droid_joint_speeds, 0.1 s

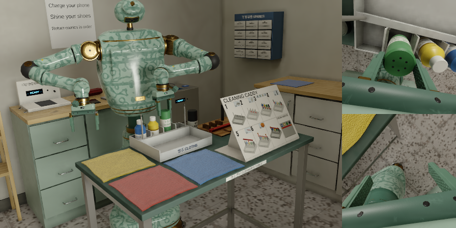R joints 13 80 -45 140 71 -87 103, 273 -333 114, 16 -4 -99, -29 -96 0, 110. L joints 78 28 -97 121 103 -103 142, 328 74 151, 1 1 -100, 26 -97 0, 55. Torso joints 414. Base. Camera 1879 -486 610, -90 35 -27, 37 93 -5

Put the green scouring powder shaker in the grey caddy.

[0.00, 0.00, 0.00, 0.00, 0.00, 0.00, 0.00, 0.00, -0.06, 0.01, -0.02, -0.03, -0.08, 0.03, -0.04, 0.55, 0.000, 0.000, 0.000, 0.00]
